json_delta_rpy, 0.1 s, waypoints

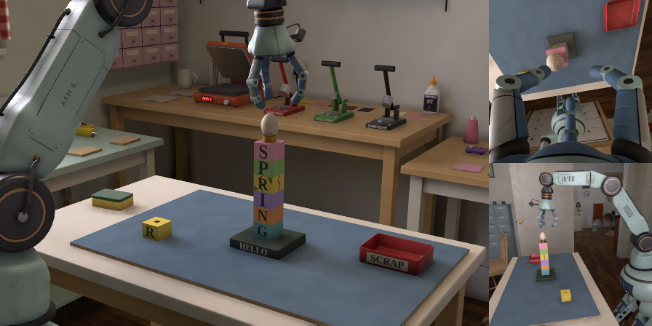R 535 -163 350, 9 -5 -99, -69 -72 -3, 68, tips 0 -43 147, 36 21 146, -36 21 146. Base. Camera -663 -801 586, 83 49 -27, 51 -86 1

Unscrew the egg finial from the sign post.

{"arm": {"position": {"x": 28.2, "y": 28.7, "z": -6.4}, "rotation": {"roll": 2.8, "pitch": 5.6, "yaw": 0.8}, "grip": 0.49, "thumb": {"thumb_x": 0.0, "thumb_y": -0.1, "thumb_z": -0.6}, "index": {"index_x": 1.5, "index_y": 0.7, "index_z": 0.1}, "middle": {"middle_x": -1.5, "middle_y": 0.7, "middle_z": 0.1}}, "base": {"forward": -0.1, "left": -0.3, "turn_left": 0.0}}
